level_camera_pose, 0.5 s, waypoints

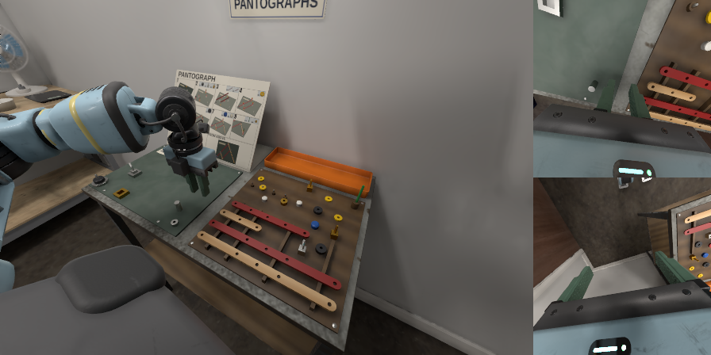R 301 185 5, 0 100 0, -83 0 56, 110. L -174 344 376, 0 100 -1, 91 0 -41, 26. Base. Head 34 39. Camera 413, 0 63 78, 100 0 0
R575546251500600500417500556110 L457586344500600499591500459026 B500500500 E500500

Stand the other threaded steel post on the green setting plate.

L500586321500600499593500463026
